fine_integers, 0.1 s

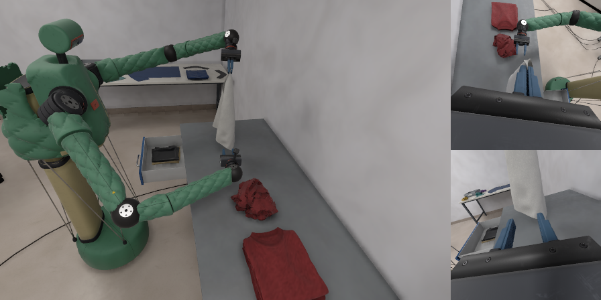R 851 -273 1055, 10 99 -8, 99 -10 0, 43. L 893 -33 1433, -16 -70 -69, -98 22 0, 2. Base. Camera 569 -1282 1814, 21 79 -58, 98 -21 5
85070,-27286,105483,-13446,-12133,-12395,4294,89285,-3279,143288,15219,-19013,6452,176,0,0,0

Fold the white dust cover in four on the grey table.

85051,-27300,105496,-13444,-12134,-12399,4294,89292,-3303,143303,15219,-19027,6448,0,-2,0,2
